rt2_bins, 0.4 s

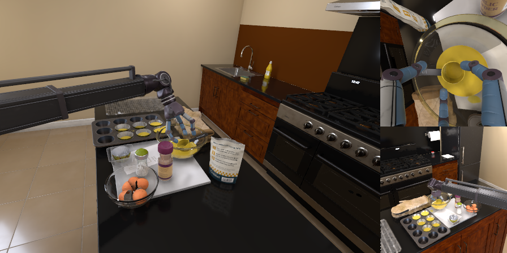R 489 877 1033, 53 -6 -85, -84 8 -53, 75, tips 0 -46 146, 40 23 147, -40 23 147. Camera 756 184 1463, -30 84 -46, 93 37 7

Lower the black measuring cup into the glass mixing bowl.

0 129 128 160 128 128 128 119 128 128 128 128 128 128 128 128 128
